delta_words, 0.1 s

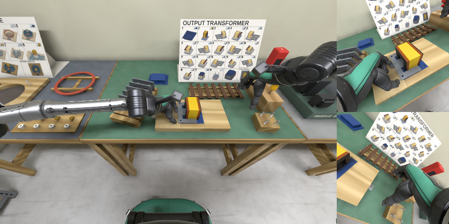R 295 326 347, 0 100 1, -2 -1 100, 90, tips 15 -6 125, 21 99 125, 4 99 126, -12 100 122, -27 97 106. L 29 407 316, 43 90 -5, -12 0 -99, 26, tips 15 -18 124, 15 -75 125, 6 -43 74, -10 -40 66, -21 -39 60. Base. Head 0 42. Camera 448, 0 77 64, 100 0 0

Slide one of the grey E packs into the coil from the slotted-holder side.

R right 0 open 1t500500500i500500500m500500500r500500500l499502499 L right 6 tipaway 0 close 1t501500501i500500500m500500500r500500500l500500500 B500500500
